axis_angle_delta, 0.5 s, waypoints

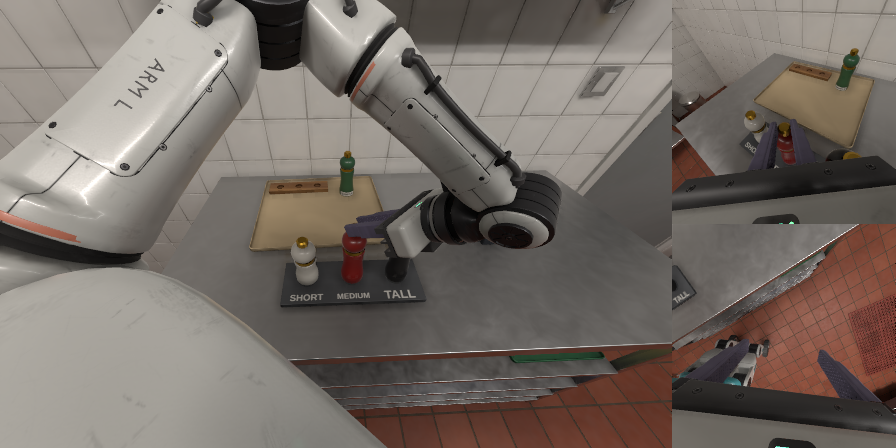R 396 -351 324, 0 0 -100, 0 -100 0, 128. L 424 203 195, 14 77 -62, 98 -18 -1, 24. Base. Head 36 43. Camera 137 49 503, 59 43 -68, 59 -81 0

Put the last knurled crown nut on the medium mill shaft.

left position: 0.0 0.0 -0.3; rotation: 0.62 -0.77 0.13 0.4; gripper: 3.4
base: 0.0 0.0 0.0
